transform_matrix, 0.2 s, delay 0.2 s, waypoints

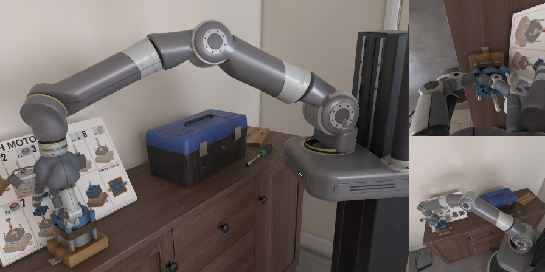R 758 155 112, 0 0 -100, 59 -81 0, 5, tips 0 -16 158, 30 124 158, 0 13 160, -30 120 162. Base. Camera 473 915 555, -7 -95 -31, -100 8 -3
matrix: 0.807 0.590 -0.003 0.758 0.590 -0.807 0.003 0.155 0.000 -0.004 -1.000 0.112; gripper: 0.005; thumb: 0.000 -0.016 0.158; index: 0.030 0.124 0.158; middle: 0.000 0.013 0.160; ring: -0.030 0.120 0.162
base: 0.000 0.000 0.000

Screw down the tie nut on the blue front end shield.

matrix: 0.685 0.728 -0.003 0.758 0.728 -0.685 0.004 0.156 0.000 -0.005 -1.000 0.112; gripper: 0.006; thumb: 0.000 -0.015 0.158; ring: -0.030 0.124 0.158
base: 0.000 0.000 0.001
